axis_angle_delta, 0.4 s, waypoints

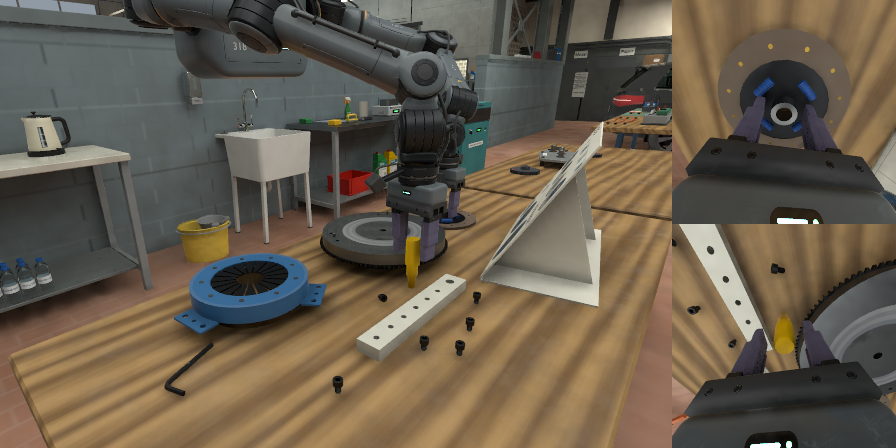R 601 -48 939, 0 0 -100, -100 2 0, 52. L 417 326 885, 0 -1 -100, 100 1 0, 52. Base. Camera 999 -581 1218, -71 62 -33, 67 75 -2

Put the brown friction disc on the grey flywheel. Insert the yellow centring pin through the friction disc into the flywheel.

right position: 0.0 0.0 0.0; rotation: -0.20 -0.88 -0.43 0.1; gripper: 1.2
left position: 0.0 0.0 0.0; gripper: 1.2
